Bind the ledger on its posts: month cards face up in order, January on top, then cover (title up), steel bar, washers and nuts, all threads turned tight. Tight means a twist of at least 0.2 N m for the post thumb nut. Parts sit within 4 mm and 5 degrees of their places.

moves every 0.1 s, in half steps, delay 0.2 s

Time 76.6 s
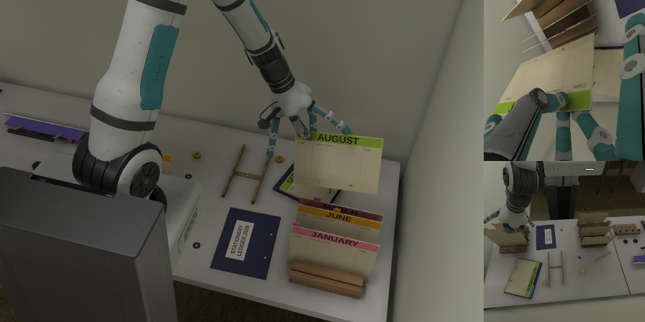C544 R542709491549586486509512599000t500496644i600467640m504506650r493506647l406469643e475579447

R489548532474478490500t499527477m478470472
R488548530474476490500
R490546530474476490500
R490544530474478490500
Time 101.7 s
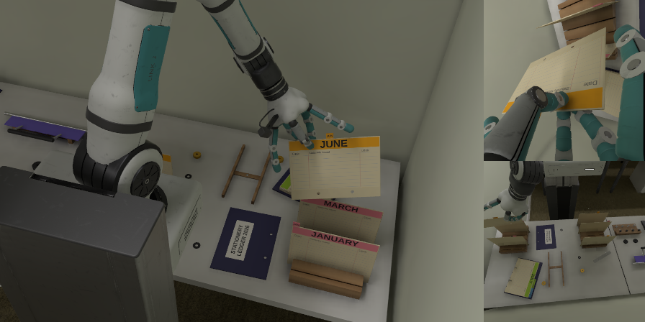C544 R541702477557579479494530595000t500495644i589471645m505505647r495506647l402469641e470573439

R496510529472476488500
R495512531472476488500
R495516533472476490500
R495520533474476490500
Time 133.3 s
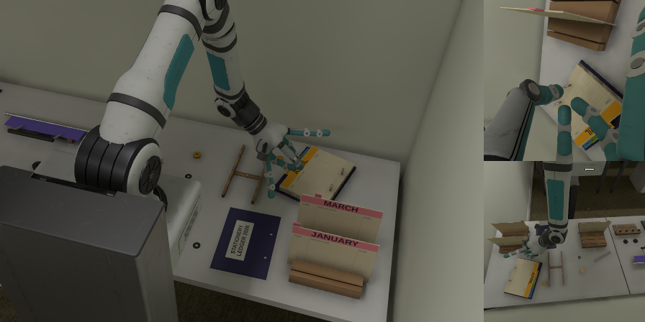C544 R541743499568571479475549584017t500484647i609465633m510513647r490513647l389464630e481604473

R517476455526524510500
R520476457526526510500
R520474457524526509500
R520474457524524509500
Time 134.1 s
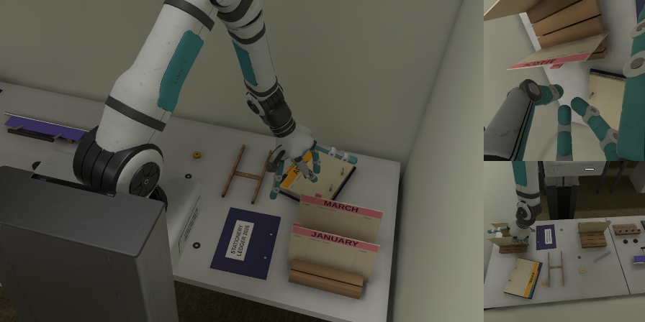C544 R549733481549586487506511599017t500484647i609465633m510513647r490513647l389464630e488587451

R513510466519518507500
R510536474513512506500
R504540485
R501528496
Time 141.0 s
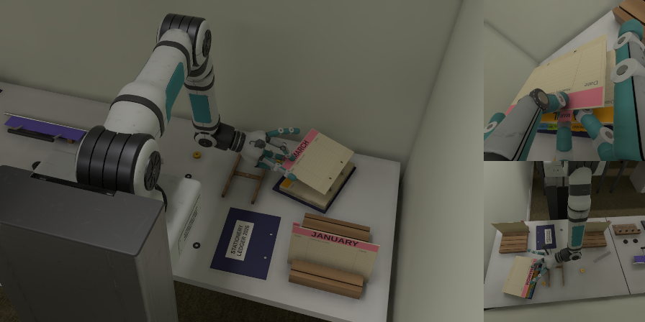C544 R540761522594532491469595510000t500496645i595469643m505507647r495507647l411471645e471646492

hold
hold
hold
R500506502499502496500
R501512504499502492500
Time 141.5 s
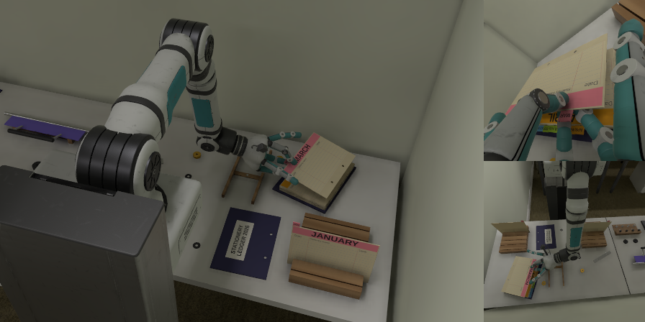C544 R540762522594532491469595510000t500496645i595469643m505507647r495507647l411471645e472647492

R500514502499502494500
R500512500
R500514500
R502516498
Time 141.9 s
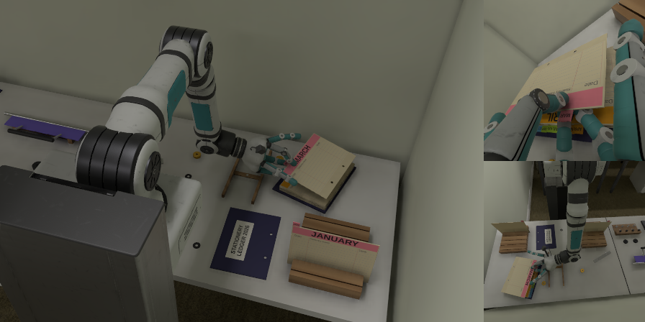C544 R540765523595528490473596510000t500496645i595469643m505507647r495507647l411471645e471653492

R501516496503500504500
R504514497505500507500
R503508495505500509500
R503502495505500507500
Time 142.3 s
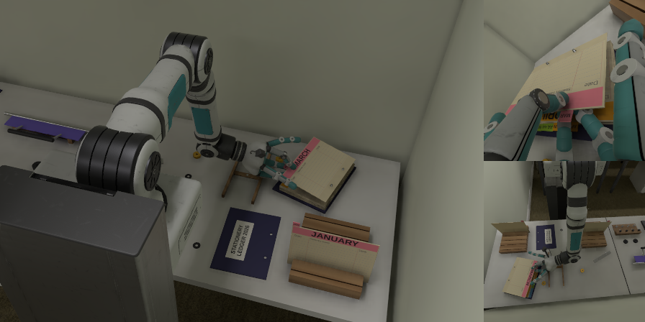C544 R540769523595530490471595511000t500496645i595469643m505507647r495507647l411471645e472655492

hold
R502498498500500502500
hold
hold
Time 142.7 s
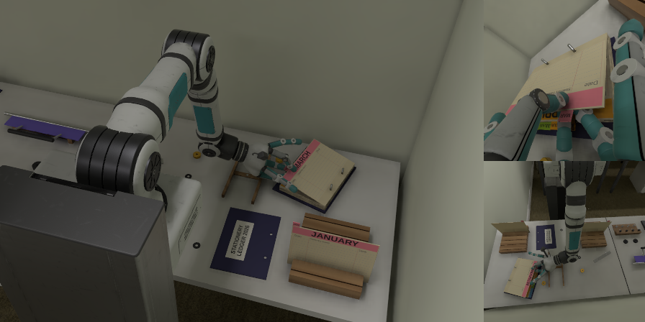C544 R541770522594534491467594514000t500496645i595469643m505507647r495507647l411471645e472653492

R502500498t500523483i504499498m484480483r514480483
Rt500508495i501500499m494493495r505493495
R500500498t500499500i499500500m500500499r500500499
Ri499500501m500500499r500500499
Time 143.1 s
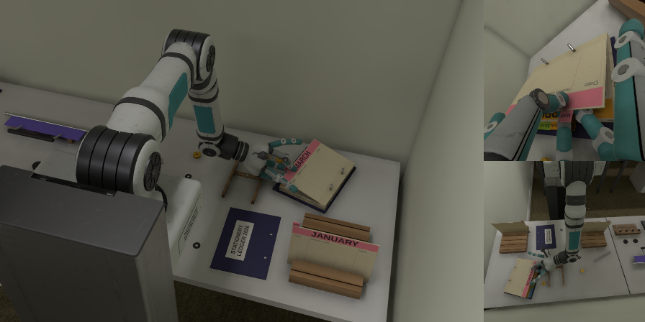C544 R541770523593534491467593513000t500496645i596469642m506508648r494508648l411471645e472653492

Rt500499499m500500499r500500499
R498498500m500500499
R492498503t500497500i502499499m501502499r499501499l496499498
R487498506t500492501i507498495m503504499r497504499l489497494
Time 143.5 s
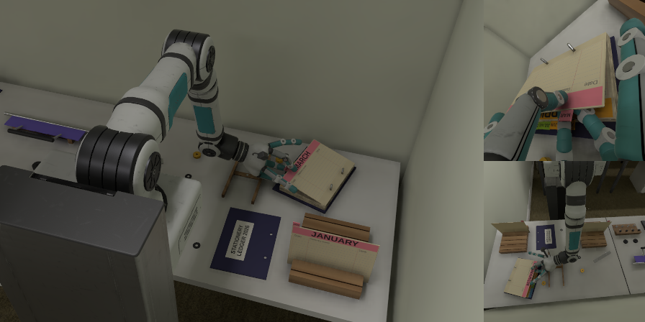C544 R540770523593534491467593513004t500493645i596469643m507509648r493509648l411471645e472654492

R476494514t500490501i508497494l487496492
R465486520t500493501i512496491l485495490
R455460525502500502500t500497501r499501500l488496491
R447436524504502501500i508498494l490497493
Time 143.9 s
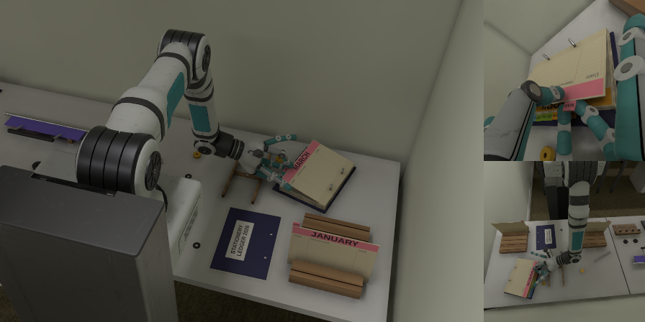C544 R535769526593534491467593513016t500484646i601467639m510513647r491513646l399467638e468653493

R432430508511510504500l493497494
R422440490519518507500i504499497
R416448480524522509500i504499496l498499498
R413456475526524510500i504499496
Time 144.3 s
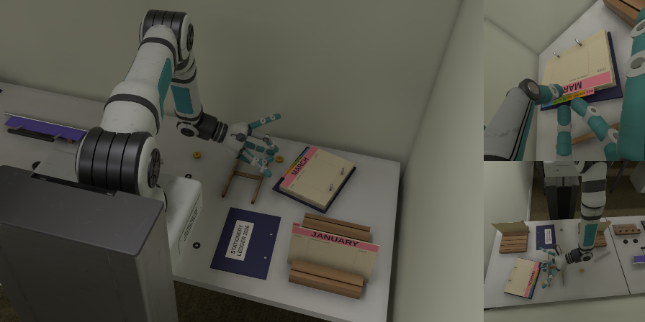C544 R520755528592538488465591524017t500484646i609465633m510513647r490513647l388464630e459639493

R413458473526526510500
R415456471526526510500
R415456471526524510500
R415458471526524512500
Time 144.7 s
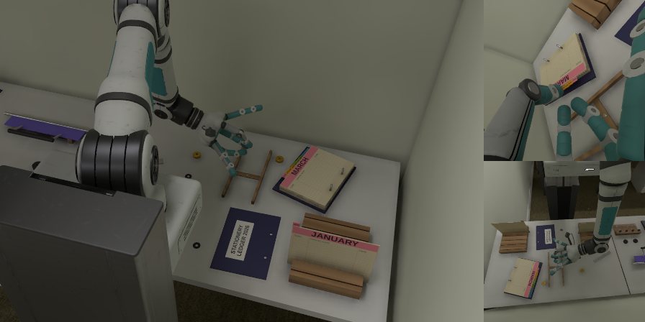C544 R501746523586548481465581547017t500484646i609465633m510513647r490513647l388463630e448624490

R413462473528526512500
R413464473528526510500
R415468471526526510500
R415470471526526512500
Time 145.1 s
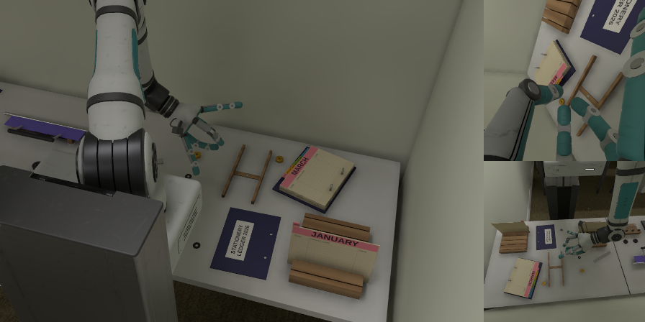C544 R481738517578559477470567568017t500484646i609465633m510513647r490513647l388463630e439611484

R415472471526526512500
R415476471526524510500
R415480473526524510500
R415482473526526512500
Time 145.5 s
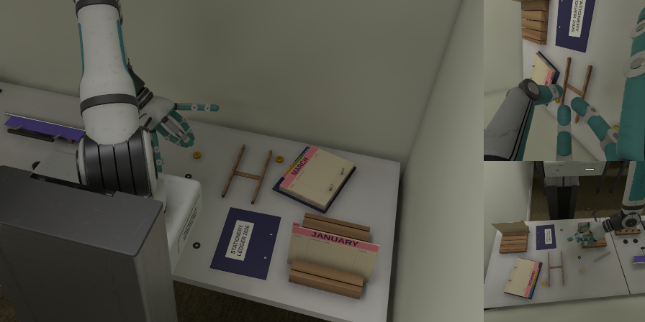C544 R462732511569569477479549585017t500484646i609465633m510513647r490513647l388463629e432601476

R415486471526526512500
R415490471526524512500
R415492471526524512500
R415492473526526510500
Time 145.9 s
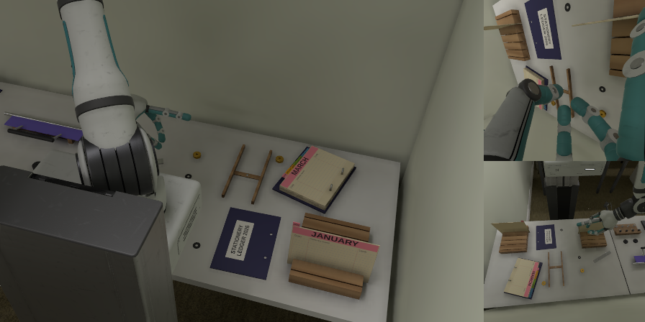C544 R442730505559579480493530595017t500484646i609465633m510513647r490513647l388463629e425594467

R415492473526526510500
R415494471526524512500
R415494471528524512500
R417498472526522510500
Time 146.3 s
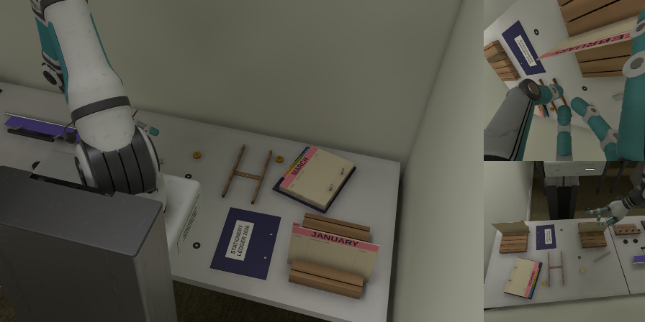C544 R422729500549586487509510599017t500484646i609465633m510513647r490513647l388463629e419589459

R438522477520518509500
R461546484511512506500
R483546493505506503500
R496532499
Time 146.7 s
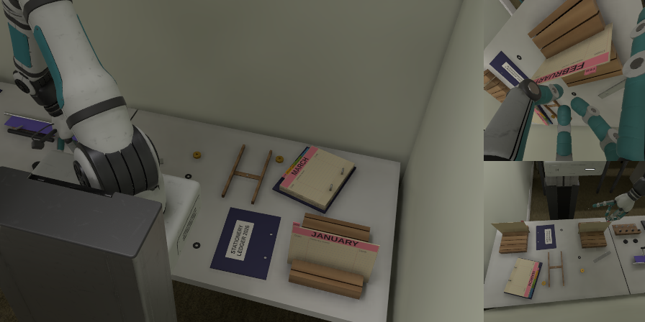C544 R408734495543590494523496597017t500484646i609465633m510513647r490513647l388463629e413590456

R502516498
hold
hold
hold
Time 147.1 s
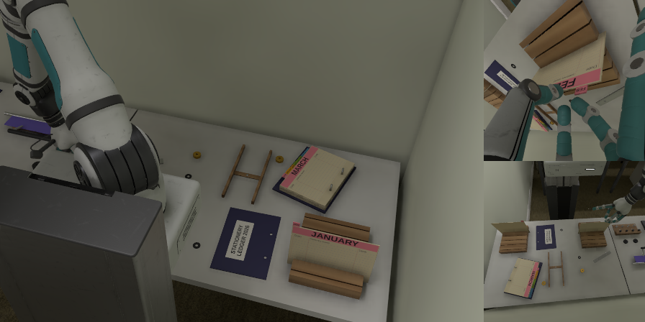C544 R407738495542590494523495597017t500484646i609465633m510513647r490513647l388463629e411593458

R504506497
R504516497
R504528499
R504534499
R504528497
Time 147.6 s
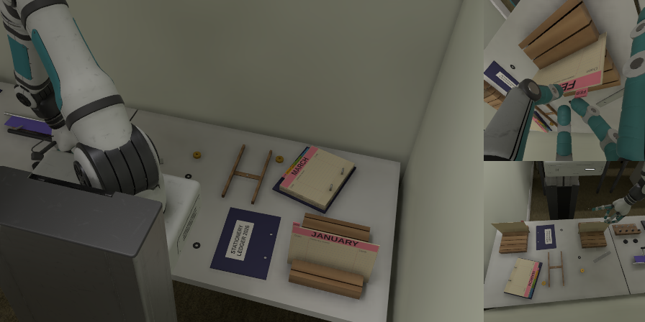C544 R407741495542590494523495597017t500484646i609465633m510513647r490513647l388463629e410595460

R504518497
hold
hold
Rt500502500m498498500r501499500
